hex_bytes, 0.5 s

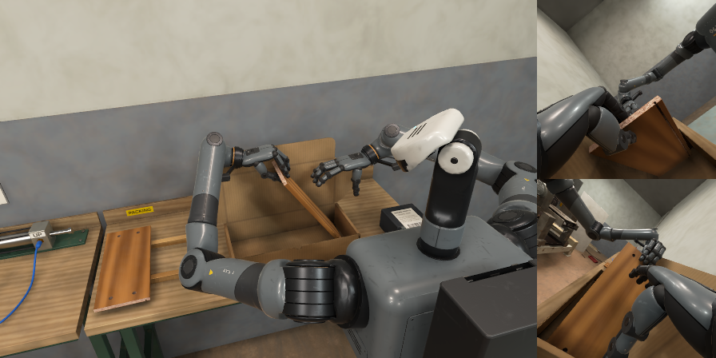R 183 629 1010, -44 89 -10, -87 -45 -22, 96, tips 17 -29 114, 31 122 113, 6 123 115, -20 123 111. L 19 547 974, 65 76 9, -75 65 -11, 6, tips 16 -28 123, 24 -51 125, 6 -51 124, -13 -50 121. Base. Camera 1688, -3 50 87, 100 5 0

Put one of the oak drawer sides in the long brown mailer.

80A8BAAEB800800800000800800800800800800800800800800800800858CEA84FA4476F7E5FFF800800800800800800800800800800800800800800800
